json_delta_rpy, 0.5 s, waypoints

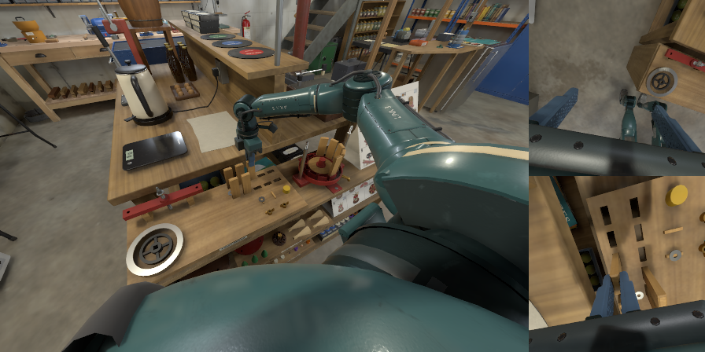R 531 -289 114, 0 0 -100, -99 13 0, 11. L 482 332 408, 0 0 -100, 0 -100 0, 110. Base. Head -35 46. Camera 95 -46 556, 56 -40 -72, -58 -82 0

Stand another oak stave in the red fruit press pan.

{"right": {"position": {"x": -1.6, "y": -2.7, "z": 31.8}, "rotation": {"roll": 0.1, "pitch": 0.0, "yaw": 0.4}, "grip": 0.00}, "left": {"position": {"x": 0.0, "y": 0.1, "z": -0.3}}, "base": {"forward": -0.3, "left": -0.2, "turn_left": 0.0}}
